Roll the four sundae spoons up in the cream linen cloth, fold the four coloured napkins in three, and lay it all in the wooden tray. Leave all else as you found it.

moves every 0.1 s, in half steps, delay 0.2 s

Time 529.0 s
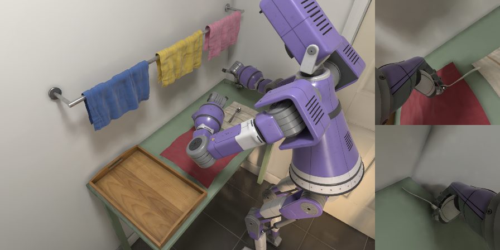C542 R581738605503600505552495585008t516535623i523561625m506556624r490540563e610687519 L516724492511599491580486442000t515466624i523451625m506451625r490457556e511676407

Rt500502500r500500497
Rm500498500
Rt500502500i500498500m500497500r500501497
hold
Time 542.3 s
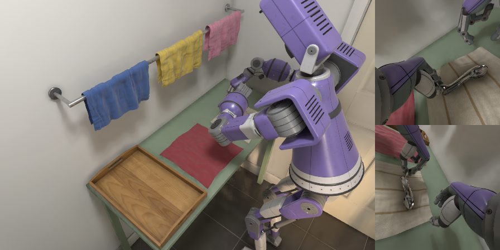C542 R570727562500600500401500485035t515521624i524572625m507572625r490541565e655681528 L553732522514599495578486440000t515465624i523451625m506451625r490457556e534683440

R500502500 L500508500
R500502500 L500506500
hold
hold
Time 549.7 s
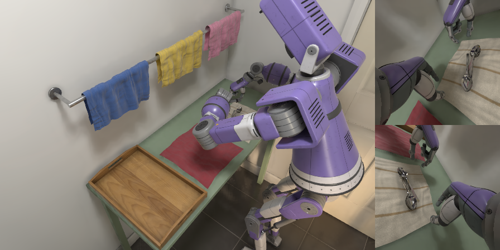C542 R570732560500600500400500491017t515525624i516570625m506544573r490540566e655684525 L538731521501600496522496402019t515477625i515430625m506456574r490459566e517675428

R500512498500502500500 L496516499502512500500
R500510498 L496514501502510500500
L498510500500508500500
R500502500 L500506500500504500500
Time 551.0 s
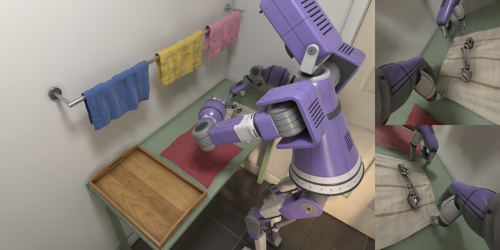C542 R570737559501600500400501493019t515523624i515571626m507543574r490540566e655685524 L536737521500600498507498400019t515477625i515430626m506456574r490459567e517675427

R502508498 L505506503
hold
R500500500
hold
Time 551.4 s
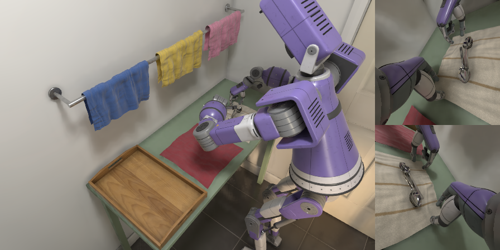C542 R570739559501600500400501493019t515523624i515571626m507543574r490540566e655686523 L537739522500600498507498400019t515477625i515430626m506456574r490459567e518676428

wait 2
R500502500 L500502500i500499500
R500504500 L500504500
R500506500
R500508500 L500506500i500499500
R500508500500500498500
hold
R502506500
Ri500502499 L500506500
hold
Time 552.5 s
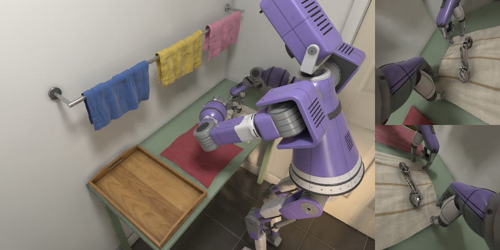C542 R570739559501600500400501493019t515523624i515570625m507543574r490540566e655686523 L537739522500600499507499400019t515477625i515430625m506456574r490459567e518676428

hold
Ri500502500 Li500498501
Rt500504499i500497500m500500499r500500499 Li500497501
Rt501509498i501492499m500500497r500500497
Rt500510498i501490499 L502508498
Rt500508499m500500497r500500497
Rt499492502i499506502m500500502r500500502
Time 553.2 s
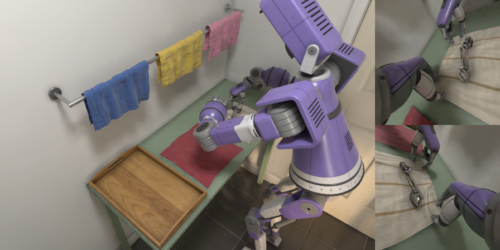C542 R570739559501600500400501493011t516529623i516567624m507543572r490540564e655686523 L537739522500600499507499400019t515477625i515430625m506456574r490459567e518676428

Ri499509502
Rt500498502i499502502m500500504 Lt500495500i500503500
Ri499499501 L500508500t500494500i500505500
R498506500t500506500i500497500 Lt500494500
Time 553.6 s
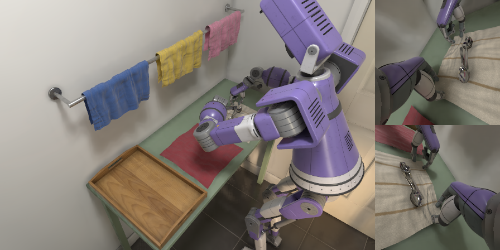C542 R570739559501600500400501493014t515526624i516566625m507543573r490540565e655686523 L537739522500600499507499400019t515477625i515430625m506456574r490459567e518676428

Rt500506500i500495500 Lt500495500i500506500
R500506500t500506500 L500508498t500495500i501506500
Rt500505500i500495500 Lt500495500i501506500
Rt500505500i501494500 L500508498t500495500i501507500
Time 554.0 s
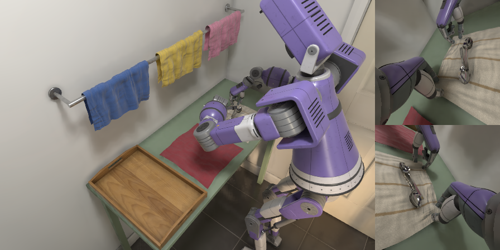C542 R570739559501600500400501493006t515532625i515563626m507543574r490540566e654686523 L538739522500600499507499400010t515470625i515433626m506456574r490459567e518676428

Rt500505500i501493500 Lt500495500i501507500
Rt500505500i501492500 L499508496t500495499i501508499
Rt500505500i501490499 Lt500495499i501509499
Rt500506500i502489498 L499506496t500495500i501508499
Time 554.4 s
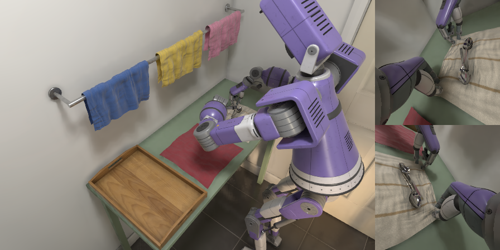C542 R569738559501600500400501493000t515538625i515561627m507543575r490540566e654686523 L538738523500600499507499400001t515464625i516439627m506456574r490459567e518676428

R504506501t500506500i502488497 Li500505499
Ri501494499 L497508497t500497500i500502499
Rt500503498i501494498 Lt500495500
R502506500t501509497i502488496m500500498r500500498
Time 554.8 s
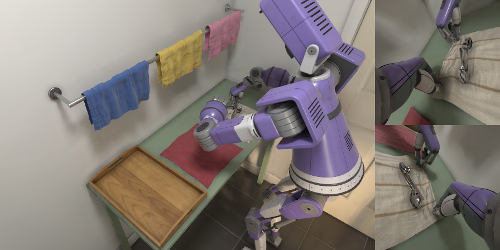C542 R570739559501600500400501493000t515543625i517553626m507543575r490540566e655686523 L538739522500600499507499400000t516459625i516445626m506456574r490459567e518676428

Rt501514495i502484494m500500497r500500497 Lt500495500
Rm500500497r500500497 Lt500497498i501505499m500500499r500500499
Rm500500497r500500497 L498508498t500491497i501511497m500500497r500500497
Rt502514495m500500497r500500497 Lt501488496i502514496
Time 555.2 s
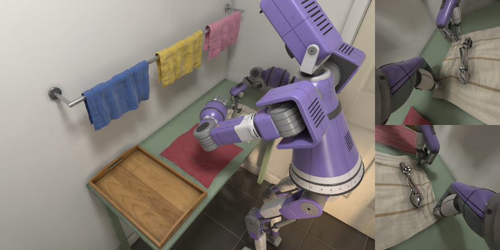C542 R570739558501600500400501493000t514542625i517552626m507543572r490540563e655686523 L538739522500600499507499400000t515455625i516444626m506456574r490459566e518676428

Rm500500497r500500497 Lt501488496m500500497r500500497
Rm500500497r500501497 Lt501487495i502514495m500500497r500500497
R500506502m500500497r500501497 Lt501486495m500500497r500500497
Rm500500497 Lm500500497r500500497
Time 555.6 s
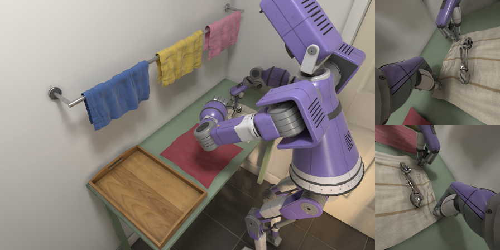C542 R570739558501600500400502493000t514543625i516552626m507543568r490541560e655686523 L538739523500600499507499400000t515456625i516446626m506456571r490459563e518676428

R500506500m500500497r500501498 Lm500500497r500499497
L500508498m500500497
R498506498m500501498r500501499 Lm500500497r500499497
L500508500m500500497
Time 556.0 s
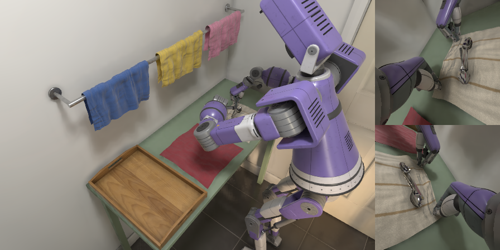C542 R570739559502600500400502493000t514543625i516552626m507543565r490542557e655686523 L538739523500600499507499400000t514455625i516446626m506456567r490459559e518676428

R498506498m500501499 Lm500499498r500499498
L502506500m500499498
R498506498
R497506497
L502508502
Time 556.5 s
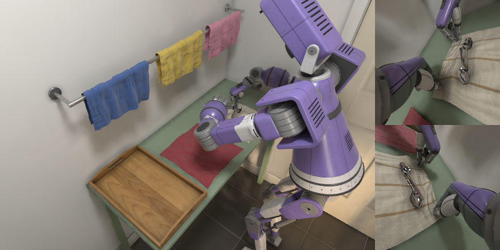C542 R570739558502600501400502493000t514543625i516552626m507545563r490543556e654686523 L538739523500600499507499400000t514456625i516446626m506455563r490457556e518676428

hold
R499506496 L502506502
hold
hold
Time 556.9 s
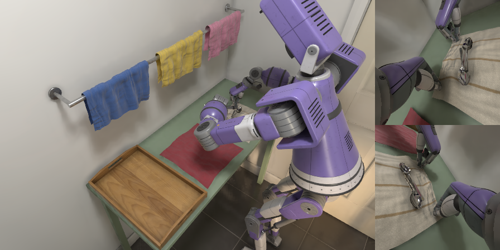C542 R569739558502600501400502493000t513543625i516552626m507545563r490543556e654686523 L538739523500600499507499400000t514456625i516447626m506455563r490457556e519676429

L502506500
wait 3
R498504498 L502504500
R498502498500502500500 L502502500
R500496500 L500496500
R502492500498502500500 L500492500500498500500
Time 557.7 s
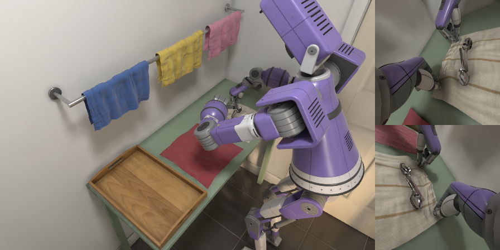C542 R569739558502600501400502493000t513543625i516552626m507545563r490543556e654686523 L538739523500600498507498400000t514456625i516447626m506455563r490457556e519676429

R500492500498502500500 L500492500
hold
hold
R500500500t501507498i501493498 Lt501499500i500502500m500500501r500500501
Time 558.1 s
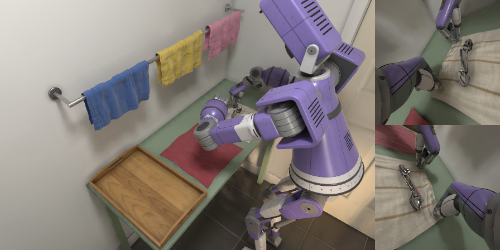C542 R569737558502600500400502495000t514543625i516552626m507545563r490543556e655686523 L539737523500600498508498400000t514456625i516447626m506455563r490457556e518676429

Rt501506498m500500503r500499502 Lt501501499m500501505r500501504
Rm500499504r500499503 L500500500m500501506r500501505
R500494502500502500500t501499499i500500499m500499505r500499504 L500494500500498500500t501505500i500497501m500501506r500501505
R502486502500504500500t501484500i499518502m500500506r500499505 L498486500500494498500t501517500i499483501m500500505r500501505
R502488502502514500500t501474500i499526501m499500506r500498506 L498488500500484498500t501520500i499474500m500500505r500501505
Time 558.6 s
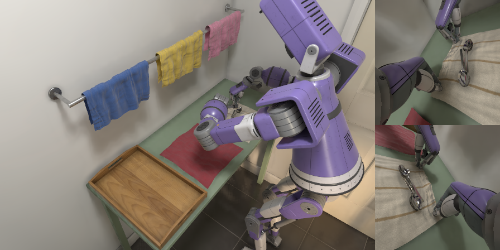C542 R569737558502600500400502495000t514542625i516552626m507544566r490542558e655686523 L538737523500600498508498400000t514459625i516447626m506456567r490458559e518676429

R504496501500526500500t501475499i499522500m499500505r500499505 L500494498500474500500t500522499i499476499m500500504
R504500499500532500500t500485499i499516497m500500503 L503500495500468500500i499487498m500500502
R504498499500534500500i499508498 L503500495500466500500
R506500499500534500500r500500501 L501500494498466500500
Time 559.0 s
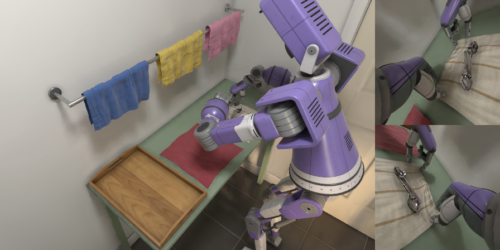C542 R570735558502600500400502505024t515519625i516572627m506544573r490540565e657686522 L538735523501600498519498402024t515479625i515424627m506456573r490459566e519677428

R506500501500536500500 L503500493498466500500
R508500500500534500500 L502500491500466502500t500501500e516512507
R510500500500534500500 L502500491500466502500
R510500500500534500500 L502500489500466500500
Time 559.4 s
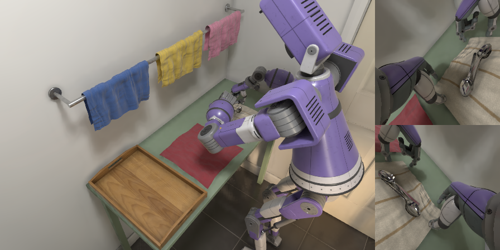C542 R571735558501600500405501531034t515513624i515580625m506544574r490540566e659689518 L538735522502600498544497410033t515486624i515420625m506456574r490459566e523681429

R508502498500532500500 L502500489500468500500
R508502498500528498500 L502502489498470500500
R508500500502524498500 L500500492498476500500
R506500501502518500500 L501500494500482500500
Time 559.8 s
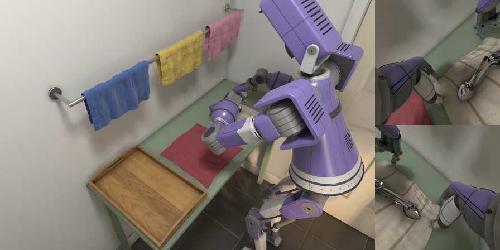C542 R573735558501600499416501554034t515513624i515580625m506544574r490540566e659692513 L539735519502600499565498424034t515487624i515420625m506456574r490459566e527684430

R504500499500510500500 L501500496500490500500
R502500500500506500500
R500500500500502500500
hold
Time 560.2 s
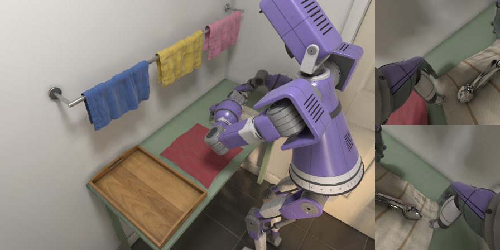C542 R574735558501600499424502565034t515513624i515580625m506544574r490540566e659695509 L539735518502600499575498434034t515487624i515420625m506456574r490459566e530686431

hold
R500504498 L500502498
R500506498 L502506498
R500510498 L502510498
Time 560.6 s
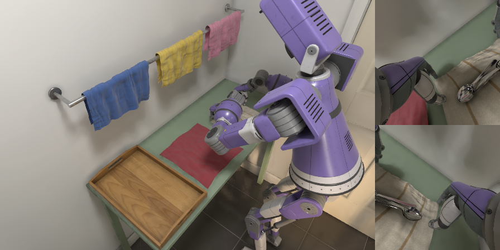C542 R574735558501600499425501566034t515513624i515580625m506544574r490540566e659695509 L539735518502600498575498434034t515487624i515420625m506456574r490459566e530686431

R502510498 L502510500500498502500
R502510498 L500510500
R500510500 L500510498
R500510498 L500508498
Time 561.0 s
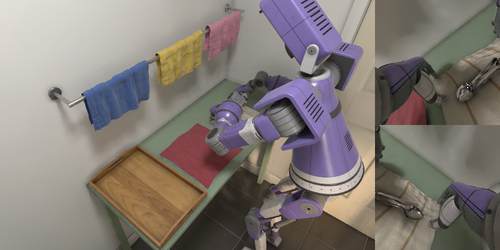C542 R574737557501600499425501566034t515513624i515580625m506544574r490540566e659695509 L539737518501600499576498435034t515487624i515420625m506456574r490459566e530686431

R500506498 L502508498
hold
R500502500
hold
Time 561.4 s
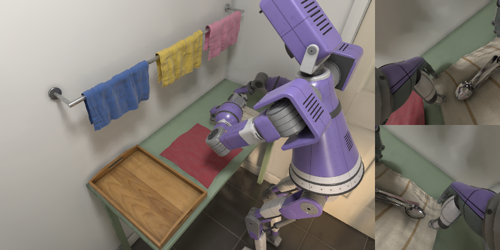C542 R574738557501600499425502566034t515513624i515580625m506544574r490540566e659695508 L539738517501600499576498435034t515487624i515420625m506456574r490459566e531687430

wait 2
R500502500 L498502500
R500506500 L498506500
R500508500 L500508500
R502510500 L502510500
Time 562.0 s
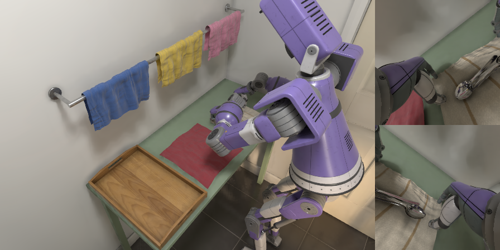C542 R574739557501600499425501566034t515513624i515580625m506544574r490540566e659696508 L539739517501600499576498435034t515487624i515420625m506456574r490459566e531687430

hold
R502510500i501501500 Li501500501
hold
hold
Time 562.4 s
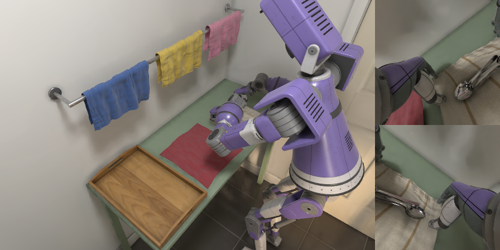C542 R574739557500600500425500566034t515513624i515580625m506544574r490540566e659696507 L539739517500600500576499435034t515487624i514420625m506456574r490459566e531687430

hold
L500508500i502499500
Rt500501500i501501501
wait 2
R502510498t500506500i500495500 L502508500t500494500i500505500
Rt500511500i500489500 L503508497t500489500i500511500
R503508497t500512500i500488500 Lt500488500i500512500
R507510494t500509500i500488500 L503508495t500494500i500509500
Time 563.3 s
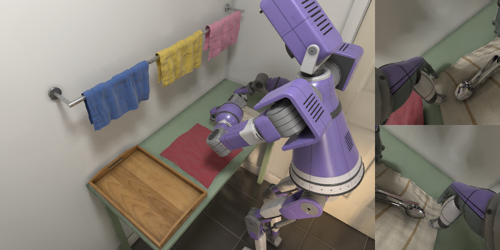C542 R574739557500600500425500566031t515516624i515579626m506544574r490540566e659696507 L539739517500600500576500435031t515484624i515421625m506456574r490459566e531687430

R507510494t500503499i501494499r500500499 L505508495t500496499i501505499
R507510494t501508498i502488497m500500497r500500497 L505508495t501492498i502510498m500500497r500500497
Rt501510498i502486497 L505508495t501490498i502511498
R505508497m500500497r500500497 L505508495m500500497r500500497
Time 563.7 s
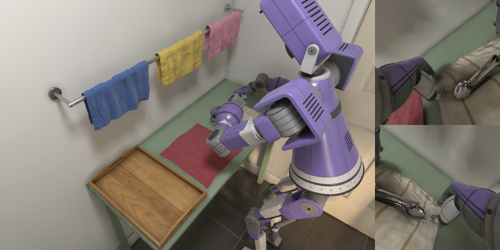C542 R575739557500600500425500566017t515526624i515572626m506544574r490540566e659696507 L540739517500600500576499435017t515475624i515429625m506456574r490459566e531687430

R505506497m500500497r500500497 L503506495t500495499i500506499m500500497r500500497
R503506497t500504499i500496499m500500497r500500497 L503506495t500496499m500500497
R503506497t500502500i500498500m500500497r500500497 L503508495i500504500m500500497r500500497
R502508498t500500501i500500501m500500497r500501497 L502508498t500497500m500500497r500499497
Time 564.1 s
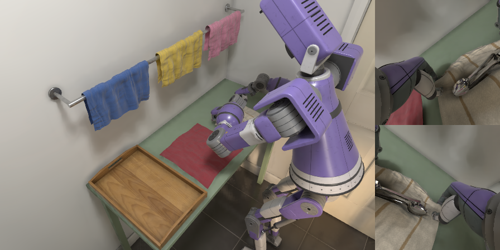C542 R576739556501600499425501566001t516535622i516559623m507544569r490540561e660696507 L541739516501600499576499435003t516466622i516439623m506456569r490459561e531688430

Rt499498501i499502501m500500497 Lt500499500m500500497
R502508500t499497501i499503501r500501499 Lt499501501i499500501m500500497r500499498
Rm500500501r500501501 Lt499502501i499498501m500499499r500499499
Rt499496502i499504502m500500503r500500502 Lt499503501i499497501m500499501r500500501
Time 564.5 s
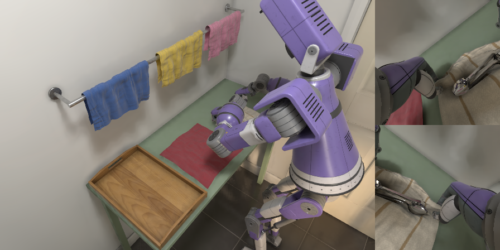C542 R576739556501600499425501566000t516537622i516558623m507544566r490541558e660696507 L541739516501600499576499435000t516463622i516442623m506456565r490458558e531688429

Rm500500504r500500503 Lm500500503r500501502
Rt500500501i500500501r500499503 Lt500499500i500501500m500500504r500501503
Rt501506498i501494498m499500500r500500501 L501510496t501494499i501506499m500500501r500500501
R504508499t501510497i502490497m500500497r500501498 Lt501491498i502508498m500500498r500499499
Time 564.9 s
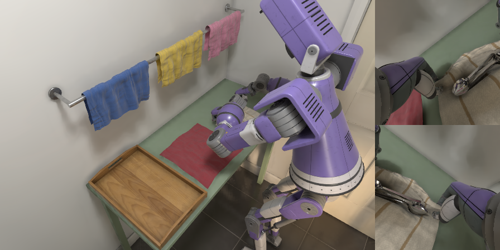C542 R576739556501600499425501566000t515537623i516558624m507544569r490541561e660696507 L541739516501600499576499435001t515465623i516441624m507456566r490459559e531688429

R503508497t501510497r500500497 L503508495t500492498i501508498m500500497r500499497
R503506497m500500497r500501497 Lt500493498m500500497
R503508497m500500497r500501497 L502508498t500493498i500506498m500499498r500499498
R503508497t500508497i501492497 L503508495i501507498m500499498
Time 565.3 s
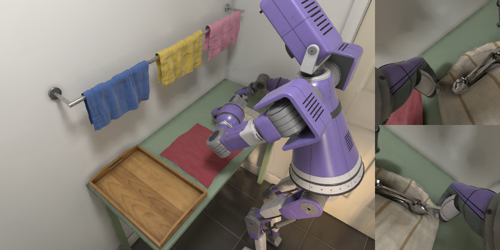C542 R576739556501600499425501566000t516540622i517555623m507544566r490541559e661696507 L541739516501600499576499435000t516460622i517446623m507456565r490458558e531688429

Rm500501498r500501498 Lt500492498r500499499
R503510497
Li501508497
R503508497 Lt501491497
hold
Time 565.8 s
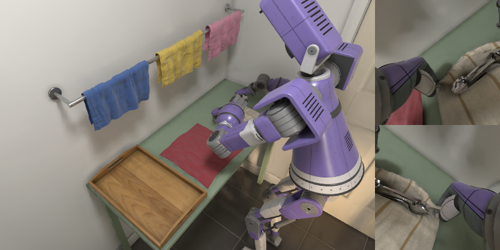C542 R576739555501600500425501566000t516540622i517555623m507545563r490543556e661695506 L541739516501600499576499435000t516460623i516445624m507455563r490457556e532688429

hold
R503504497500500500500 L503504495500502502500
R503498497502500502500 L503500495503502503500
R504490499508500507500 L503492497506500507500
R504482499511500512500 L505482497509500512500
R505482497511500514500 L507480496511500514500
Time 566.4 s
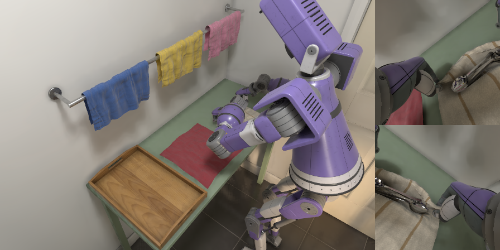C542 R577739555500600500425500566000t516540622i517555623m507545563r490543556e662696506 L542739515500600500575500434000t516460623i516445624m507455563r490456556e531688428

R505486497511500514500 L505484495513500514500
R505486497513500514500 L505488495514500515500
R507488494513500514500 L507490494512500516500
R507490492512500516500 L509490494511500514500
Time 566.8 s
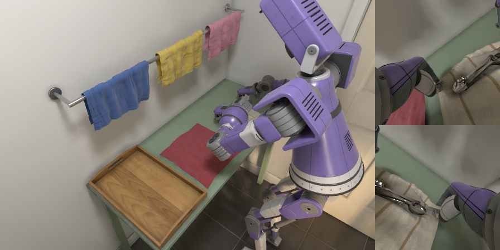C542 R577735555490599509425487565000t516540622i517555623m507545563r490543556e667696501 L542735515490599509575513435000t516460623i516445624m507455563r490456556e531689426

R507494494512500516500 L508492492513500514500
R509496494511500514500 L507496492513500514500
R508498492511500512500 L508498492511500512500e501502496
R507500494508500508500 L507498494508500510500e500500498
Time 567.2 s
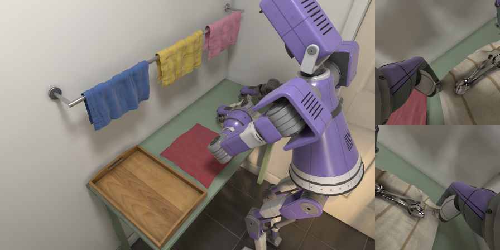C542 R578733554479596518427473563000t516540622i517555623m507545563r490543556e671696495 L543733514479596518573527437000t516459623i516445624m507455563r490456556e532691424

R503500497505500505500 L503500497506500507500e502502498
R502500500503500503500
hold
R500502500
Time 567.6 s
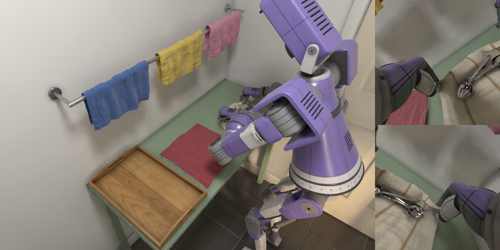C542 R579732553473593524429464561000t516540622i517555623m507545563r490543556e674696490 L544732513472593524570537439000t516460623i516445624m507455563r490456556e533692423

hold
hold
hold
hold
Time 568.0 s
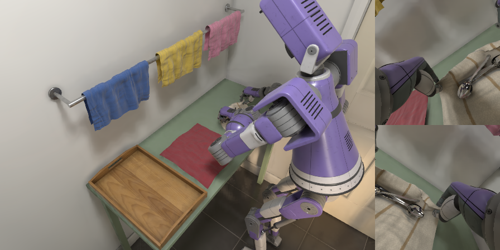C542 R579732553472593524430463561000t516540622i517555623m507545563r490543556e674696489 L544732513472593524570537439000t516460623i516445624m507455563r490456556e533692423

R502498498502500502500 L502498500500500502500
R503498497503500503500 L503498497503500505500
R505498495506500509500 L505498495508500508500
R507496494511500512500 L507496492511500512500
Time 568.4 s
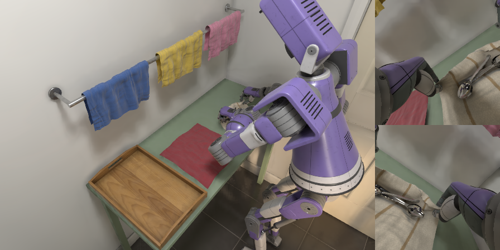C542 R579732553472593525430462561000t516540622i517555623m507545563r490543556e674696489 L545732513471592525570538439000t516460623i516445624m507455563r490456556e533692423

R512496491513500514500 L510494492511500514500
R512496491514500515500 L512496489514500515500
R512498489514500515500 L514500489514500515500
R514502489514500515500 L514502489514500515500
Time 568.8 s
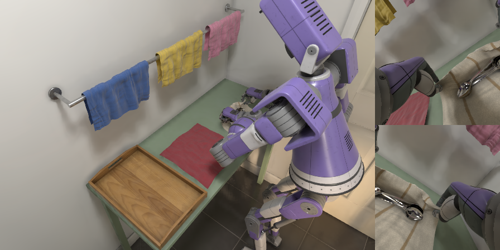C542 R581731552464588532434452557000t516540622i517555623m507545563r490543556e676696483 L546731512463587532566549443000t516460623i516445624m507455563r490456556e534693422

R514502489514500517500 L512500489514500515500
R515504486514500517500 L514504487514500517500
R515506486514500515500 L515506486514500517500e513506501
R516508488514500515500 L516508488514500515500
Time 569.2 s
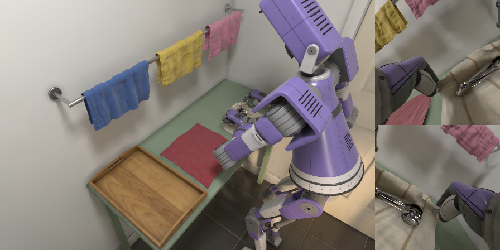C542 R583730549453579540441438551000t516540622i517555624m507545563r490543556e678696474 L548730509453578541559562448000t516460623i516445624m507455563r490456556e537695420

R516510488514500515500 L514508489511500514500
R514510489511500514500 L514510489509500512500
R510510490508500508500 L512510489508500510500
R507506492505500505500 L507506494506500507500
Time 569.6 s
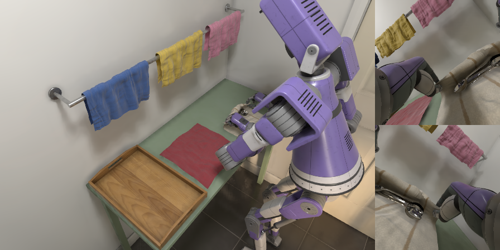C542 R586732547445568548448427544000t516540622i517555624m507545563r490543556e678695467 L551732507445568548551573455000t516460623i516445624m507455563r490456556e540697420

hold
hold
hold
hold
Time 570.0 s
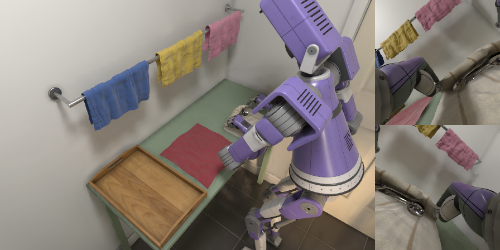C542 R587732546442565550451424542000t516540622i517555624m507545563r490543556e678696465 L552733506442564550548577457000t516460623i516445624m507455563r490456556e542698419

R502502500500500502500 L502500498
R503502497 L503502495502500500500
R505504495500500502500 L507504494502500502500
R508506492502500502500 L508506492503500503500e514510491
R508508492503500503500 L509506494503500503500e518512488
